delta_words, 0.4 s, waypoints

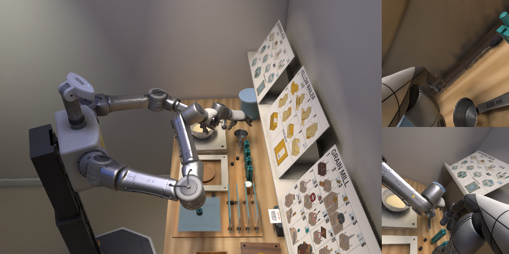R 22 1079 1322, 10 99 14, 55 -17 82, 40, tips 14 23 134, 26 79 135, 7 79 135, -11 44 71. L 199 1315 1608, 8 93 36, -97 15 -18, 104, tips 9 10 133, 26 -112 135, 6 -113 135, -11 -44 72. Base. Camera 1432, -4 63 78, 100 6 0

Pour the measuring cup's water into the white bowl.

R away 1 tipaway 0 open 1t500501500i500500500m501499500r500500500 L right 8 down 19 tipright 1t500500500i499500500r500500500 B500500500
